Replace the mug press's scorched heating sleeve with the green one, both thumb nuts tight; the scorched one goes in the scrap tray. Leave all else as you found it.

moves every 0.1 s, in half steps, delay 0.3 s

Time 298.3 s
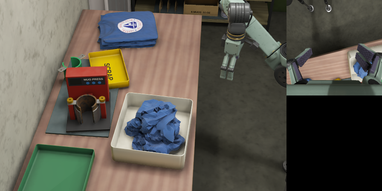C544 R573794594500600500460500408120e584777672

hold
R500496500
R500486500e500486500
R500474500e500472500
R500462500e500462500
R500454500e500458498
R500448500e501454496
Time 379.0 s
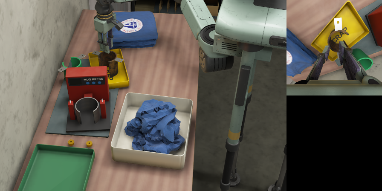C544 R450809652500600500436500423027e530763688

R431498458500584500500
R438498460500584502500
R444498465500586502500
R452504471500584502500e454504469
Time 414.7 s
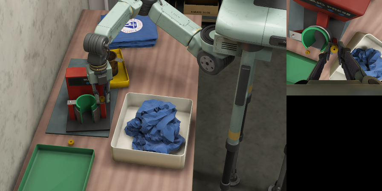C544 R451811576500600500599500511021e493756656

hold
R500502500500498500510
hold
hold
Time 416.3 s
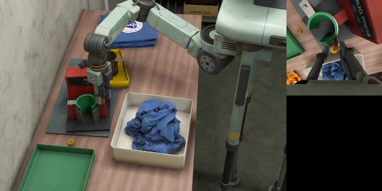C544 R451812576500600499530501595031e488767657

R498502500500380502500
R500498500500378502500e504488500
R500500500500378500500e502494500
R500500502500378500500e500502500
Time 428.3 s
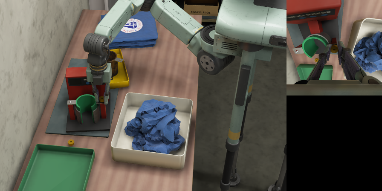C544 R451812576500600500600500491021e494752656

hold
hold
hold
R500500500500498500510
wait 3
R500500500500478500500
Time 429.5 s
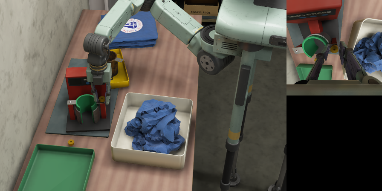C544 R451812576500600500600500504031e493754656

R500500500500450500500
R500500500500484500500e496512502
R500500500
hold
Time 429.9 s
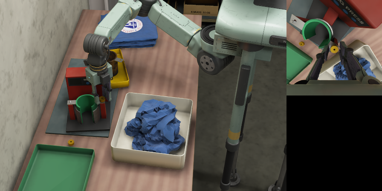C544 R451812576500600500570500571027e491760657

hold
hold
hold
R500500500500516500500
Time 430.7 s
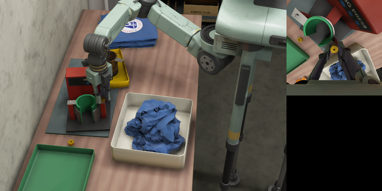C544 R451812576500600500575500567021e491759657

hold
hold
hold
hold
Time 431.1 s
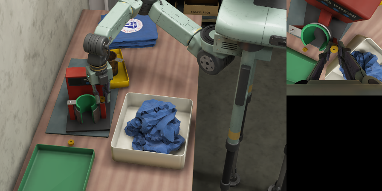C544 R451812576500600500591500542021e492757656

R500500500500514500500
R500500500500524500500
R500500500500524500500
R500500500500516500500
hold
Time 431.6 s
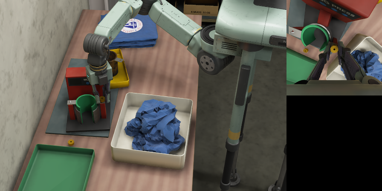C544 R451812576500600500594500534021e492756656

hold
R500500500500504500512
hold
hold
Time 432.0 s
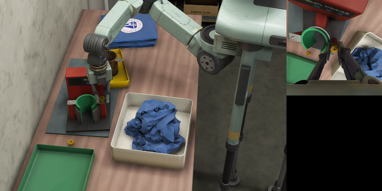C544 R451812576500600500596500529021e493755656

hold
R500496500
R502478500
R500460500500498500500
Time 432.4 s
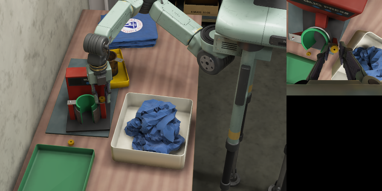C544 R451812576500600500596500528033e493755656

R496462496500488500500
R494474492500474500503
R489486487500452500500e481518487
R483492483500430500500e473530484
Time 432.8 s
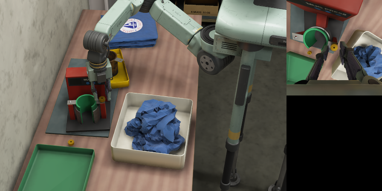C544 R451806576500600500596500529033e493752655

R481500481500416500500
R481504481500406500500
R483506483500402500500
R483506483500402500500
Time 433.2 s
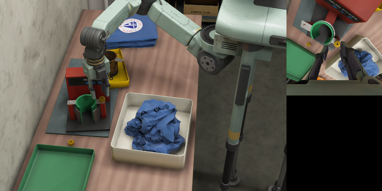C544 R448804573500600500570500571036e489757652

R483508481500404502500
R483510479500400502500e485514479
R479512477500402500500e487502475
R475512475500402500500
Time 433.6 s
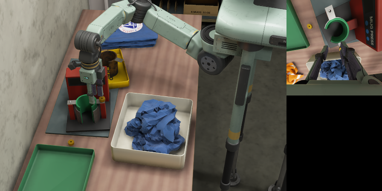C544 R445805569501600500514500599036e484764647

R472514472500400500500
R470518468500398502500
R468520466500402502500e486502465
R468520468500402500500e488498465
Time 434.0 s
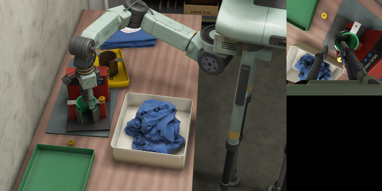C544 R439808563501600500437500578036e480766641

R468522468500400500500
R470526468498400500500
R470528470498400500500
R472530472500402502500
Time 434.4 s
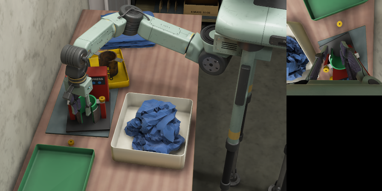C544 R433811557501600501403500525036e476768633

R474532473500402502500
R479534477500402502500
R481534481498400500500
R485534485498400500500
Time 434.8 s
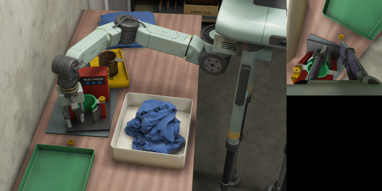C544 R427818551500600500411501454036e473773625

R489534489500400502500
R494532492500402502500
R496528496500402500500
R496524498500404500500
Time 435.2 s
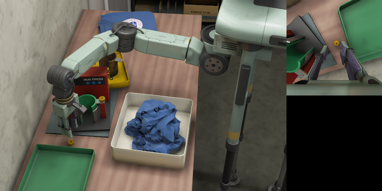C544 R423825547500600500466500406036e471778621

R498520498500406500500
R500516498500412500500
R500512500500434500500
R500508500500462500500
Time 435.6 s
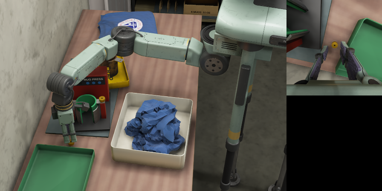C544 R422831546500600500543500410036e471781621

R500504500500478500500
R500502500500488500500
R500502500500494500500
hold
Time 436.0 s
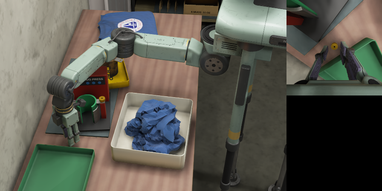C544 R422833546500600500571500429036e471782621

hold
hold
hold
hold
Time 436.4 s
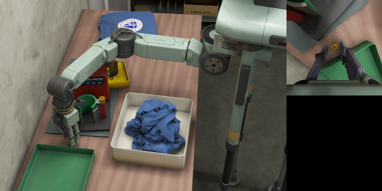C544 R422834546500600500574500432036e471783621

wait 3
R500506500
R500514500
R500518500
R500516500
R500512500
R500510500
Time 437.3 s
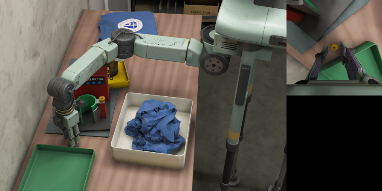C544 R422836546500600500574500432036e471784621

R500506500
hold
R500500500500500500477
hold
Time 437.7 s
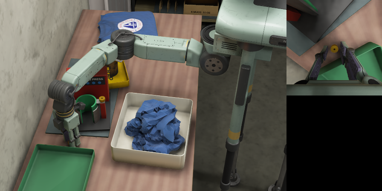C544 R422838546500600500574500432036e471785621

hold
hold
hold
hold
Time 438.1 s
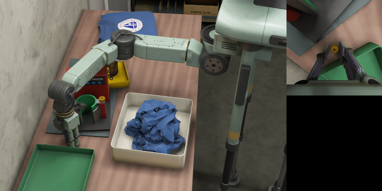C544 R422838546500600500574500432022e471785621

hold
hold
hold
hold
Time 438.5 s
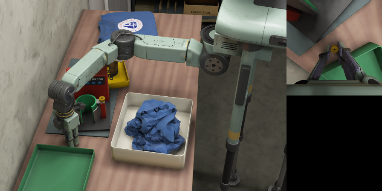C544 R422838546500600500574500432021e471785621

R500496500
R500488502
R500464508
R501438518500502500500
R498420536500504500500e509466525
R497418554500506500500e512470537
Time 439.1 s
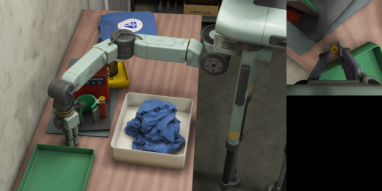C544 R422833547500600500574500432021e471783621

R498426566500506500500e515472545
R498432570500508500500e519462547
R498446562500508498500e520452539
R499454554500508498500e520454533
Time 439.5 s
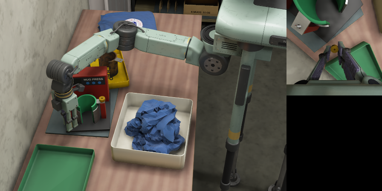C544 R422818557499600500571500430021e473776629

R499464548502508500500
R499474544502506500500
R498490536500504500500
R498506526500504500500
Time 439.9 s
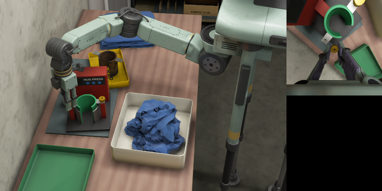C544 R421808569500600500567500425021e478768637

R499512514
R500508504
hold
hold
